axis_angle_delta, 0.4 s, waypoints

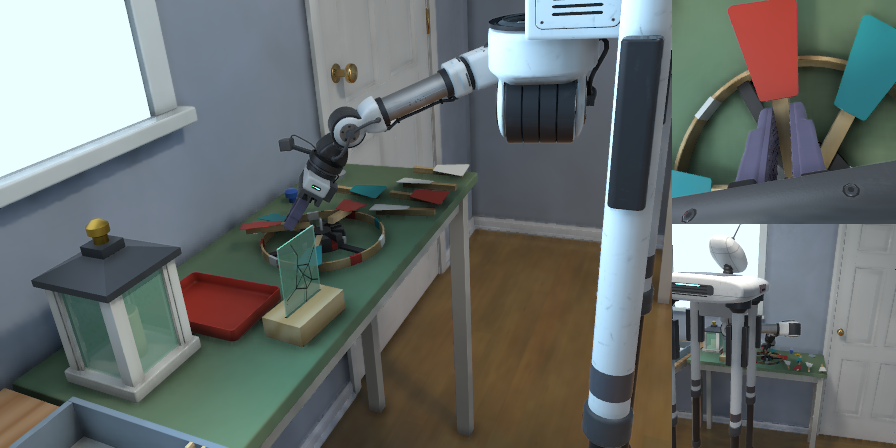R 749 -119 55, 51 29 -81, 49 -87 -1, 11. Base. Camera 62 858 565, 47 -79 -40, -88 -47 -11

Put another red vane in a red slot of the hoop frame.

position: 0.1 -0.1 -0.9; rotation: -0.67 -0.06 0.74 0.1; gripper: 0.0
base: 0.0 0.0 0.0
